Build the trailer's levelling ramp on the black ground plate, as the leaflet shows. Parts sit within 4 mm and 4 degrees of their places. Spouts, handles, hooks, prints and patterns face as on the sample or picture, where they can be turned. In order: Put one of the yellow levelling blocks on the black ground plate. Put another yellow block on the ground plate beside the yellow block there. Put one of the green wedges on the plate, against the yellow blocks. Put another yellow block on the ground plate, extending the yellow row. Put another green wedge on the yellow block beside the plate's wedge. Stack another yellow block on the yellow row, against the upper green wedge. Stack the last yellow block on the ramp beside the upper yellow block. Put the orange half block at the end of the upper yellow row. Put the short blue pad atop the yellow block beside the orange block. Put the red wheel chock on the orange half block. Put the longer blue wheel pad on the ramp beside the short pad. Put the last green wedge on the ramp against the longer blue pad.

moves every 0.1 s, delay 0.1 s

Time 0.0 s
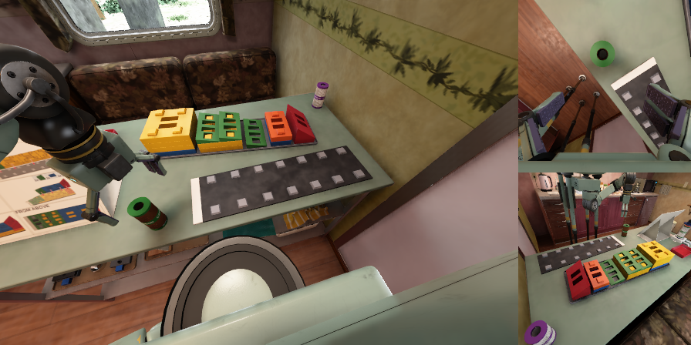C553 R432583298499600501535499594120e419541210 E484553

hold
E511499
E536496
E568492
E593490
E599489
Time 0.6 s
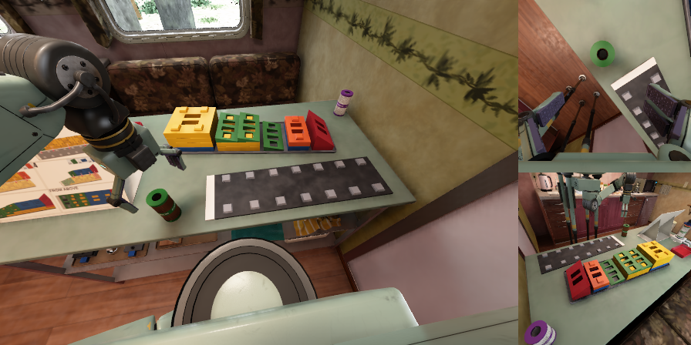C552 R444583308500600502550499586120e417542223 E494552

E583491
hold
hold
hold
hold
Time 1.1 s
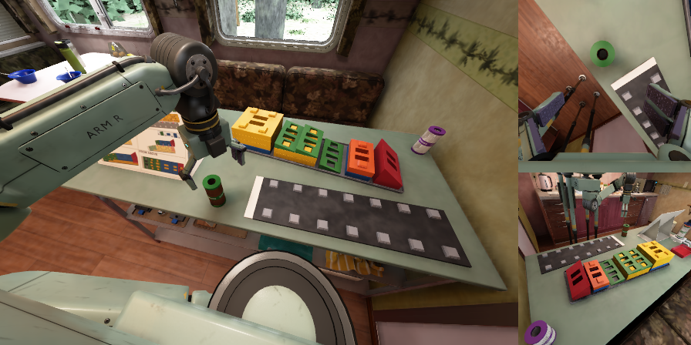C550 R472584321500600502576499565120e418543250 E514550

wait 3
B500499500
B500495500
B501489500
B501481500
B501474500
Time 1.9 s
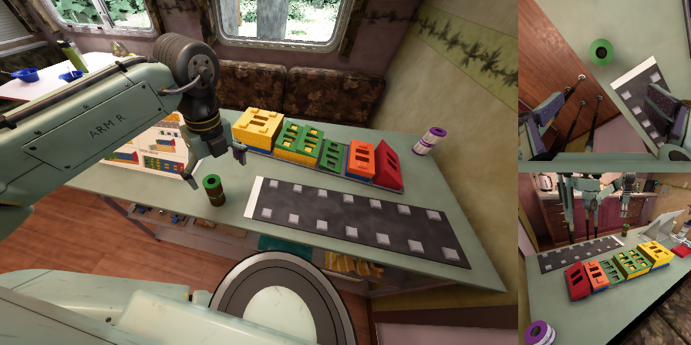C550 R473584321500600502577499564120e419543251 E514550

B501469500
B502465500
B502462500
B502460499
B502459499
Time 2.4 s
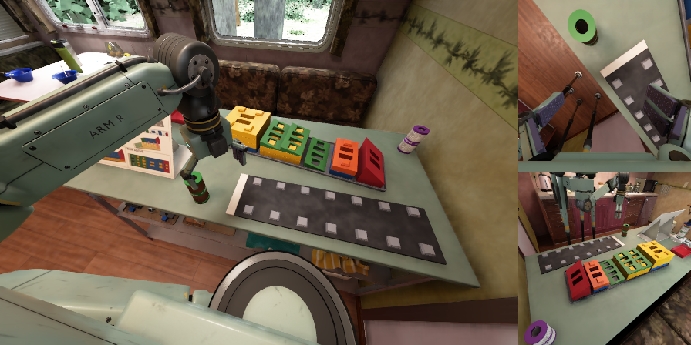C550 R473584321500600502577499564120e418543251 E514550

B502461500
B502463500
B501468500
B501473500
B501478500
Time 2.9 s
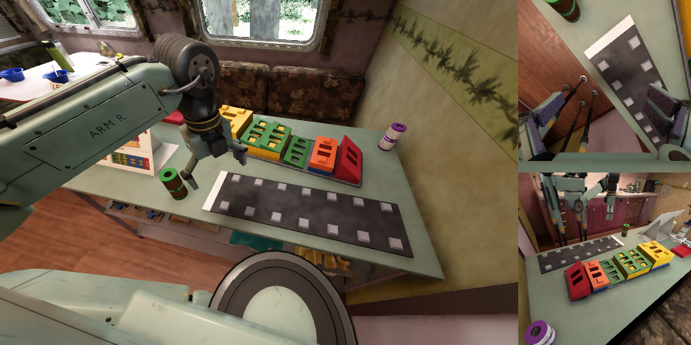C550 R473584321500600502577499564120e420542251 E514550

B501485500
B500492500
hold
hold
hold
